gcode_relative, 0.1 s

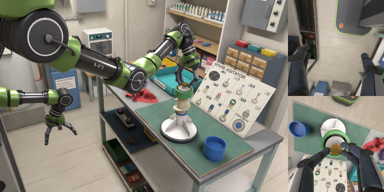R 705 -59 1160, -3 7 -100, -37 92 7, 25, tips 0 -23 145, 12 20 147, -12 18 147. L 152 221 843, 10 0 -99, -99 0 -10, 126, tips 0 75 145, 12 -74 147, -12 -74 147. Base. Camera 33 -792 1645, 45 74 -50, 86 -50 3

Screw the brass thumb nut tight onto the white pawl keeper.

T1 G91 G1 X0.0 Y0.0 Z0.0 A0.0 B0.2 C12.7 S24.7
T1 M100 (index) 0.0 -3.9 0.1
T1 M100 (middle) 0.0 -2.2 0.1
